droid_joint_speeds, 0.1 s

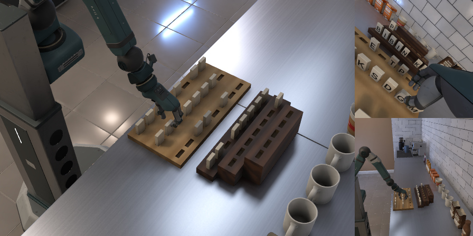R joints 89 25 129 -11 2, 88 -478 948, 2 1 -100, -1 -100 -1, 26, tips 15 26 125, 24 67 125, 6 67 125. Torso joints 685. Base. Camera -675 -1090 2099, 52 39 -76, 58 -81 -2

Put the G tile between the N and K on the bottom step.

[-0.02, 0.20, 0.00, -0.19, 0.02, 0.80, 0.001, 0.068, 0.000, 0.000, -0.041, 0.000, 0.000, -0.054, 0.001, -0.001, 0.000, 0.000, 0.00]
